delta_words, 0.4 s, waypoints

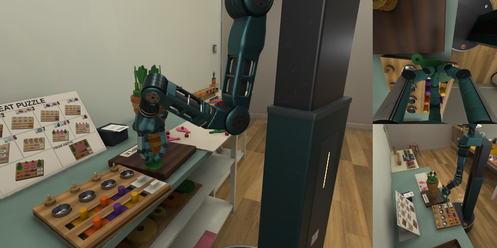R -123 325 680, 1 100 0, 53 0 -85, 8, tips 0 -9 153, 13 7 153, -11 7 152. Base. Camera 1185, -1 30 95, 100 3 0

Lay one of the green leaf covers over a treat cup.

R left 123 near 88 ccw 15 close 8t500509495i486492492m513493493 B500500500
